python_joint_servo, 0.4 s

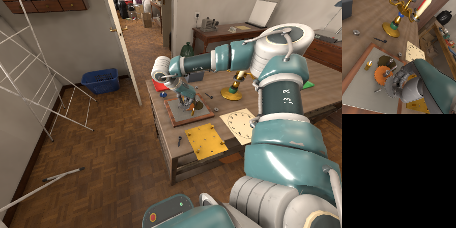R joints 113 41 -120 104 -90 107 -21, 494 -238 942, 0 0 -100, -22 -98 0, 7, tips 15 34 124, 24 57 125, 6 56 125, -9 41 58, -21 41 52. Torso joints 637. Base. Head -20 50. Camera 126 -30 1354, 60 -22 -77, -34 -94 0
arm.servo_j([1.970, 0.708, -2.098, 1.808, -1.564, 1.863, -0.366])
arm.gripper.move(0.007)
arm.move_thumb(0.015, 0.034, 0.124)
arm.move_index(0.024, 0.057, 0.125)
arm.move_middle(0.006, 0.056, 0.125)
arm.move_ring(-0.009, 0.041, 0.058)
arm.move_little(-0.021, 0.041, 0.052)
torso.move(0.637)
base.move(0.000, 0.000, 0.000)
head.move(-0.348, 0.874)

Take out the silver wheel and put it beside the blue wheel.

arm.servo_j([2.087, 0.691, -2.138, 1.797, -1.484, 1.879, -0.409])
arm.gripper.move(0.000)
arm.move_thumb(0.016, 0.043, 0.121)
arm.move_index(0.023, 0.052, 0.123)
arm.move_middle(0.006, 0.052, 0.123)
arm.move_ring(-0.010, 0.043, 0.056)
